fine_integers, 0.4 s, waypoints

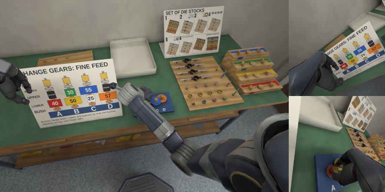R 506 -104 57, 0 -1 -100, 72 -69 0, 5, tips 11 32 124, 15 60 126, 7 45 62, -10 43 56, -22 41 51. L 423 258 348, 0 0 -100, -100 0 0, 14, tips 15 -27 124, 15 -67 126, 7 -44 74, -10 -40 66, -21 -39 59. Base. Head -14 54. Camera 104 -17 682, 56 -14 -81, -25 -97 0
50632,-10446,5698,28822,12339,-49,525,1117,3222,12408,1547,6011,12563,662,4483,6216,-1040,4273,5604,-2188,4139,5097,42252,25847,34766,-22223,22168,66,1384,1520,-2669,12442,1517,-6735,12552,651,-4370,7381,-985,-3996,6597,-2098,-3852,5949,0,0,0,-2488,9500

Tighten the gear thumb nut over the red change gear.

50686,-10328,5733,28829,12394,-55,895,1145,2915,12411,1516,6281,12575,656,4436,6253,-1060,4290,5598,-2141,4140,5081,42261,25865,34759,-22216,22164,72,1350,1510,-2677,12443,1507,-6678,12545,642,-4299,7378,-992,-4039,6578,-2140,-3901,5866,5,8,4,-2484,9500
